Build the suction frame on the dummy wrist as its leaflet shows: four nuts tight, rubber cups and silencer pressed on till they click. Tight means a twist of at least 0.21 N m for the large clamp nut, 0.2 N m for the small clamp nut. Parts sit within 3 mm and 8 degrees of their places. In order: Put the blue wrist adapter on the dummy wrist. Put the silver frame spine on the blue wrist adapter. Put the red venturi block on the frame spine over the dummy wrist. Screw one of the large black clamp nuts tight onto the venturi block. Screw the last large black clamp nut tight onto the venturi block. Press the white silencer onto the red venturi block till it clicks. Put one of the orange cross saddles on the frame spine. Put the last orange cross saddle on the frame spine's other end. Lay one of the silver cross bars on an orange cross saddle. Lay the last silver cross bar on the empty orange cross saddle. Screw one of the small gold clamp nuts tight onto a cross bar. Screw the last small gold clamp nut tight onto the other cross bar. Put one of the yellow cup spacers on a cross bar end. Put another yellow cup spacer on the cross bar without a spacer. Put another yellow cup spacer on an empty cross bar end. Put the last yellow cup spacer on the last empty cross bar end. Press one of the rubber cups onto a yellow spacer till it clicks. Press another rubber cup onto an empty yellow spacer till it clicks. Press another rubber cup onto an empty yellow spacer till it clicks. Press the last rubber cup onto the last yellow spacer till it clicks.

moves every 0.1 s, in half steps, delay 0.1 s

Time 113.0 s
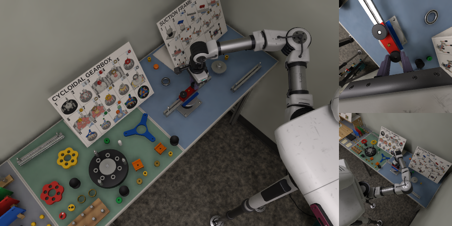C563 R533773429500600500454500589032e622705432

hold
R500498500502492500500
R500498500500452500500
R500500500500410498500
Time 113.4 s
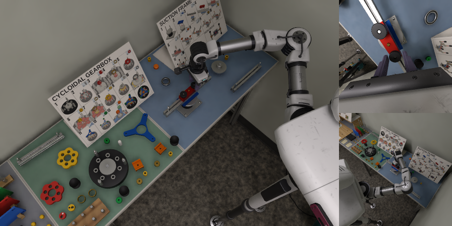C563 R533772429500600500443500582038e622705432

R500502500500388498500
R500500500500384500500e503530508
R500498500500384500500
R500500500500384500500
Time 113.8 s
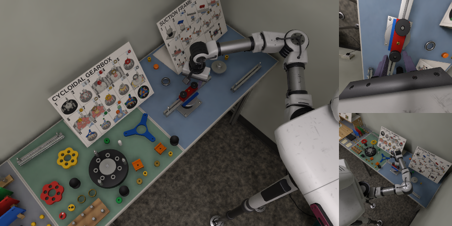C563 R533773429501600501401501515038e622710434

R498500500500382500500
R500500500498382500500
R500500500500384498500
R500500500500384500500
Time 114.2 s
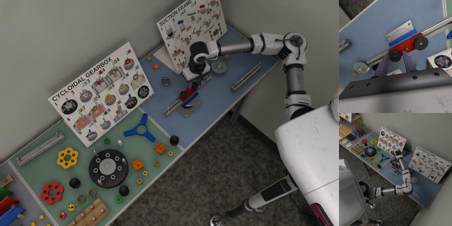C563 R533773429501600500423501437038e622714434

R500500500500382500500
R500500500498382500500
R500500500500384498500e496520502
R500500500500384500500
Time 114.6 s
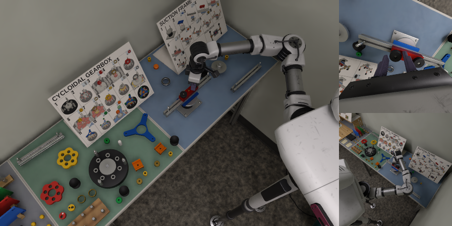C563 R533773429501600500495500400038e622717435

R500500500500384500500
R500498500500384500500
R500500500500382498500
R500500500500382498500
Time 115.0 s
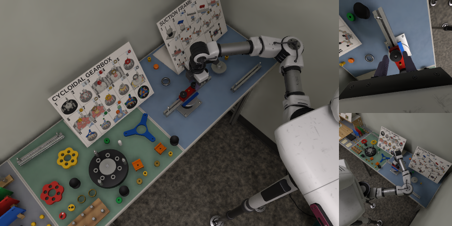C563 R533772429500600501571500429038e622720435

R500500500498384498500
R500500500498384500500
R500500500500384500500
R500500500500382500500
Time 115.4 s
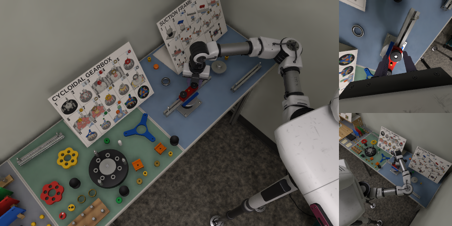C563 R533772429500600500600500505038e622722435

R500500500500382498500
R500500500500384498500
R500500500500384500500
R500500500498390500500e502518502
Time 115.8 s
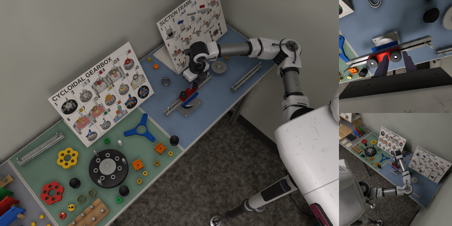C563 R533772429500600501563499577038e621724436

R500500500500430500500
R500500500500472500500
R500502500
R500500502500500500461
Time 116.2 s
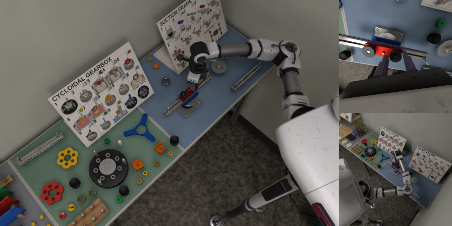C563 R533773429500600500536500593038e621726436

hold
hold
hold
hold
hold
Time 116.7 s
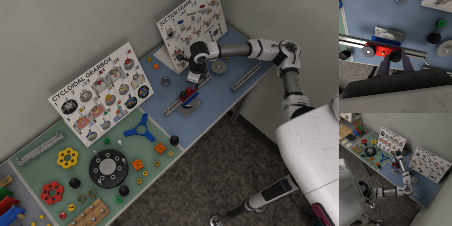C563 R533773429500600500536500593029e621726436

R500498500500508500500
R500498500500546500500
R500500500500590500500
R500500500500612500500
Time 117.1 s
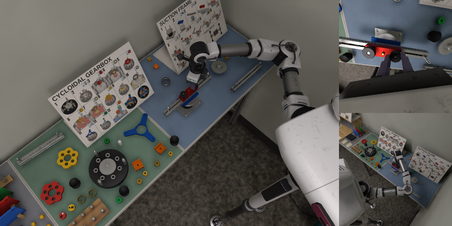C563 R533773429500600500555500584028e622725436

R500500500500616500500
R500500500500616500500
R500500500502618500500
R500500500502618500500
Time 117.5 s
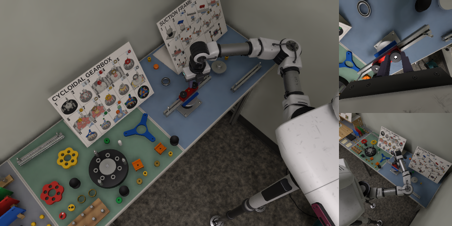C563 R533773429500600500599500516028e622722436

R498500500502618500500
R498500500500616500500
R498500500500616502500
R498500500502618502500e500492498
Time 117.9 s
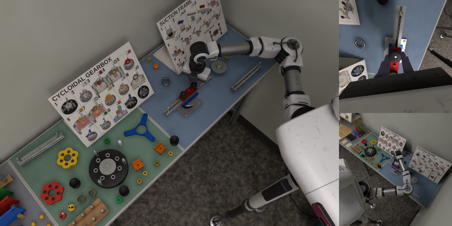C563 R533773429501600500578499438028e622720435

R496500500502618502500
R496500500502616502500
R496500500502616502500
R496500500502618502500
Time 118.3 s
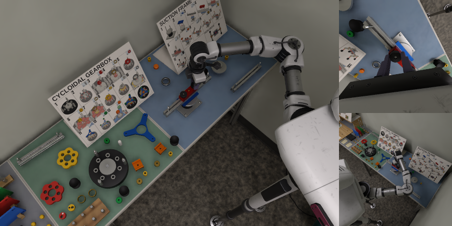C563 R533773429501600500506500400028e622718435

R496500502502618502500
R496500502504618502500e500488498
R496500502504616500500
R496500502502616500500
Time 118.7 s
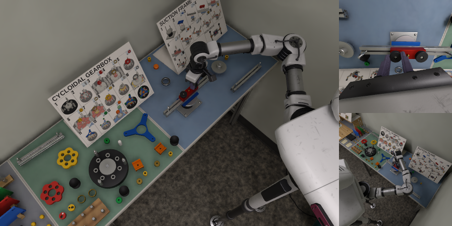C563 R533773429501600500430500429028e622715434

R496500502502618500500
R496500502502618500500
R498500504502618500500
R498500504504616500500e498480496
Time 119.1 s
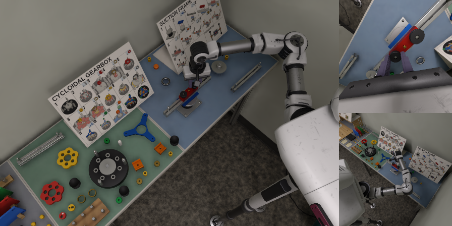C563 R533773429500600499400500504028e622710434

R498500504504616500500
R498500504502618500500
R500500502502610500500
R500500502502570500500
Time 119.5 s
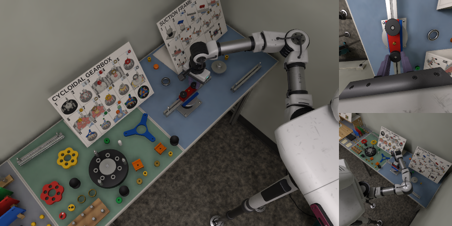C563 R533773429500600500436500577028e622706433

R500500502502528500500
hold
hold
R500500502502500500510
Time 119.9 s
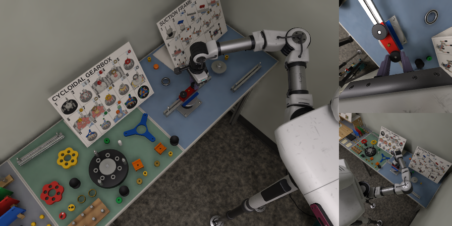C563 R533773429500600500454500589028e622705432

hold
hold
hold
R500500500500492500500
R500500500500454500500
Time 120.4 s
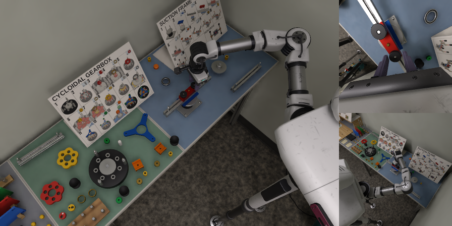C563 R533773429500600501454500589038e622705432

R500500500500414500500
R500500500500392500500
R500500500500388498500
R500500500500388498500e499528506
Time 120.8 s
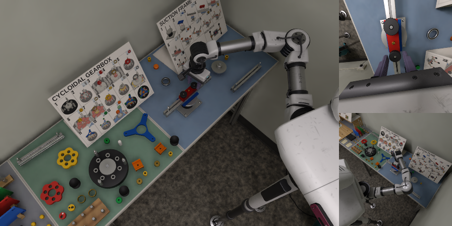C563 R533773429500600501412500547038e622709433

R500500500500388500500
R500500500498388500500
R500498500500386500500
R498500500500386500500
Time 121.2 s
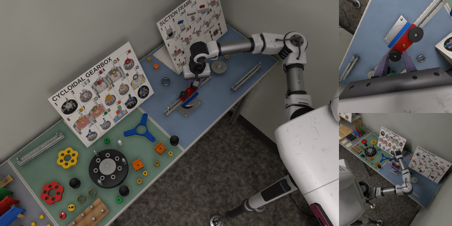C563 R533773429501600500405501469038e622713434

R500500500500388500500
R500500500500388498500
R500500500500386498500
R500500500498386500500
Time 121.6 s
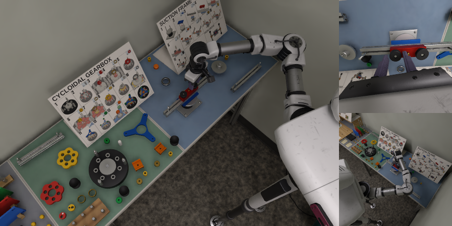C563 R533773429501600501467501406038e622716435

R500500500498388500500
R500500500500388500500
R500500500500388500500e498518502
R500500500500388500500
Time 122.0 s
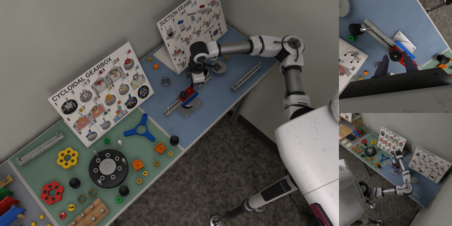C563 R533772429500600500545500411038e622719435

R500500500500386500500
R500500500500386498500
R500500500500388498500
R500500500500388500500
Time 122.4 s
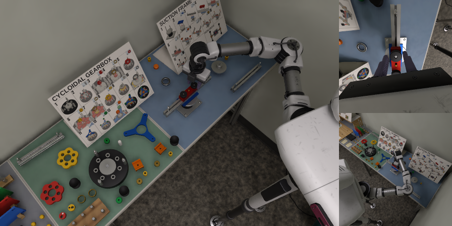C563 R533773429501600501592499461038e622722435

R500500500500388500500
R500500500500386498500
R500500500498386498500e494514501
R500500500498388498500
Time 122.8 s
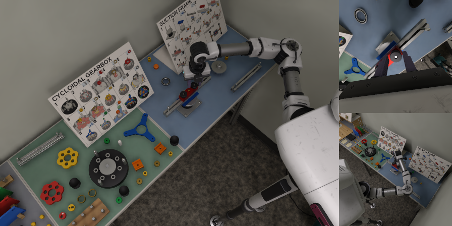C563 R533772429501600501587499549038e621723436

R500500500500396500500
R500498500500432500500
R500500500500472500500
hold
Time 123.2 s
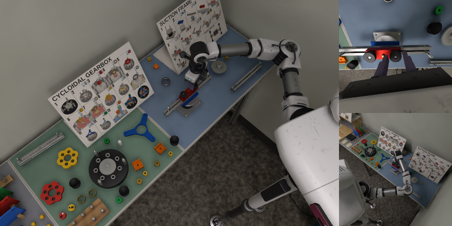C563 R533772429501600500553500585038e621725436

R500500500500500500461
hold
hold
hold
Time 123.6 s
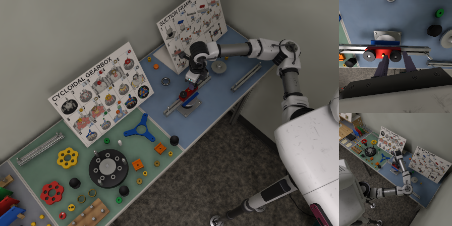C563 R533772429501600500552500585031e621725436

R500500500500508500500
R500500500500548500500
R500500500500590500500
R500500500502612500500e498496500
